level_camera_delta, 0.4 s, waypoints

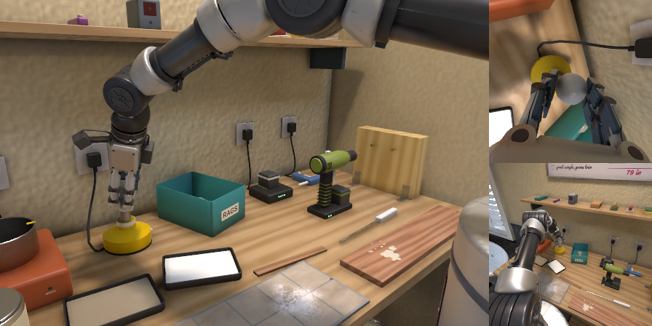R -259 277 696, -26 88 39, -4 -42 91, 50. Camera 404, 0 29 96, 100 0 0

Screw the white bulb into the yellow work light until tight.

R499500501500500501516
